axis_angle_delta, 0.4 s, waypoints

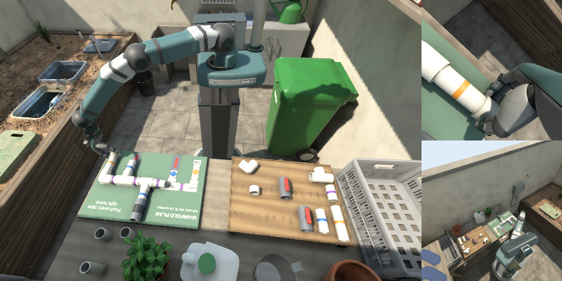R 320 -561 928, 7 60 -80, -10 -79 -60, 35, tips 15 22 124, 24 72 125, 7 72 125. Base. Camera 877 -55 1732, -61 0 -79, 2 100 -2

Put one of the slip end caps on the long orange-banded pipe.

position: 0.0 0.0 0.0; rotation: -0.35 0.92 -0.15 0.2; gripper: 4.7; thumb: 0.0 -0.7 0.0; index: 0.0 0.7 0.1; middle: 0.0 0.7 0.0
base: 0.0 0.0 0.0
